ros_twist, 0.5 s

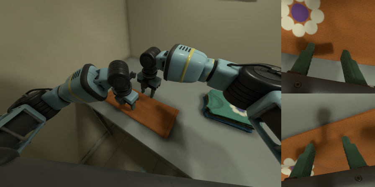R 560 4 858, -2 1 -100, -53 -85 0, 49. L 474 96 856, 11 -4 -99, -52 -85 -2, 48. Base. Head 6 49. Camera 209 8 1254, 66 7 -75, 10 -99 0

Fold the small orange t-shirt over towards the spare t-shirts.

right_twist: {linear: {x: 0.016, y: 0.051, z: -0.010}, angular: {x: 0.01, y: 0.02, z: 0.15}}
right_gripper: {position: 0.049}
left_twist: {linear: {x: -0.017, y: -0.017, z: -0.007}, angular: {x: 0.00, y: 0.04, z: 0.14}}
left_gripper: {position: 0.048}
cmd_vel: {linear: {x: 0.000, y: 0.000}, angular: {z: 0.000}}
head: {pan: 0.00, tilt: 0.00}
